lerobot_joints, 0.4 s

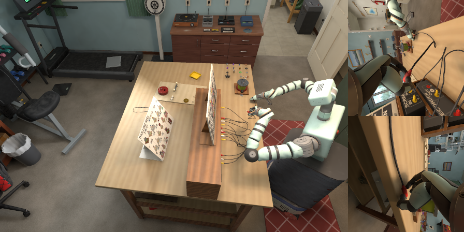R joints 56 67 -56 112 44 -69 43, 593 -263 3, 34 -46 -82, 80 60 0, 10, tips 15 24 91, 15 56 92, 5 36 62. L joints 69 57 -31 133 82 -93 15, 516 112 217, 69 14 -71, -21 98 0, 2, tips 15 -28 90, 16 -48 92, 5 -38 53. Torso joints 170. Base. Camera 249 1225 1413, 44 -48 -76, -78 -62 -6
{"right_j1.pos": 56.0, "right_j2.pos": 67.1, "right_j3.pos": -56.3, "right_j4.pos": 111.8, "right_j5.pos": 43.6, "right_j6.pos": -68.9, "right_j7.pos": 42.8, "right_grip.pos": 12, "right_thumb_x.pos": 14.9, "right_thumb_y.pos": 23.6, "right_thumb_z.pos": 90.7, "right_index_x.pos": 14.7, "right_index_y.pos": 55.5, "right_index_z.pos": 91.6, "right_middle_x.pos": 5.2, "right_middle_y.pos": 36.3, "right_middle_z.pos": 62.4, "left_j1.pos": 69.2, "left_j2.pos": 56.6, "left_j3.pos": -31.3, "left_j4.pos": 132.9, "left_j5.pos": 82.0, "left_j6.pos": -92.9, "left_j7.pos": 14.7, "left_grip.pos": 3, "left_thumb_x.pos": 14.7, "left_thumb_y.pos": -28.1, "left_thumb_z.pos": 90.4, "left_index_x.pos": 15.6, "left_index_y.pos": -48.3, "left_index_z.pos": 91.6, "left_middle_x.pos": 5.1, "left_middle_y.pos": -38.1, "left_middle_z.pos": 52.6, "t1.pos": 169.8, "forward.pos": 0.0, "left.pos": 0.0, "turn_left.pos": 0.0}

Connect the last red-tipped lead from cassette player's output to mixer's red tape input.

{"right_j1.pos": 55.7, "right_j2.pos": 66.7, "right_j3.pos": -56.4, "right_j4.pos": 111.4, "right_j5.pos": 43.1, "right_j6.pos": -68.5, "right_j7.pos": 42.7, "right_grip.pos": 12, "right_thumb_x.pos": 14.8, "right_thumb_y.pos": 23.7, "right_thumb_z.pos": 90.7, "right_index_x.pos": 13.9, "right_index_y.pos": 55.9, "right_index_z.pos": 92.2, "right_middle_x.pos": 5.2, "right_middle_y.pos": 36.2, "right_middle_z.pos": 62.4, "left_j1.pos": 69.2, "left_j2.pos": 56.6, "left_j3.pos": -31.3, "left_j4.pos": 132.7, "left_j5.pos": 82.0, "left_j6.pos": -92.8, "left_j7.pos": 14.4, "left_grip.pos": 0, "left_thumb_x.pos": 14.5, "left_thumb_y.pos": -32.5, "left_thumb_z.pos": 89.3, "left_index_x.pos": 16.3, "left_index_y.pos": -44.1, "left_index_z.pos": 89.5, "left_middle_x.pos": 5.1, "left_middle_y.pos": -37.6, "left_middle_z.pos": 52.7, "t1.pos": 169.8, "forward.pos": 0.0, "left.pos": 0.3, "turn_left.pos": 0.0}
